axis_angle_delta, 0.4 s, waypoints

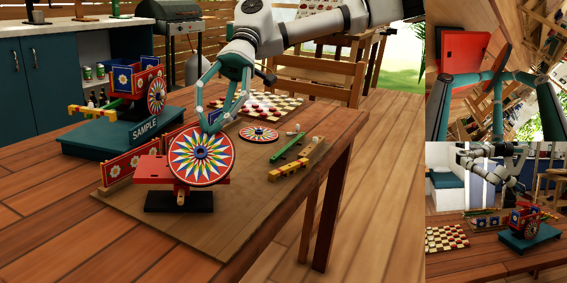R 446 -96 173, -21 77 -61, -29 54 79, 3, tips 0 -9 198, 5 6 198, -3 6 198. Base. Camera 80 358 410, 57 -72 -41, -78 -63 2

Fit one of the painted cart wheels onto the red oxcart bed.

position: -2.7 9.1 1.9; rotation: -0.87 -0.43 0.26 36.1; gripper: 1.0; thumb: 0.0 1.6 -0.6; index: -1.7 -1.3 -0.8; middle: 1.7 -1.4 -0.9
base: 0.0 0.0 0.0
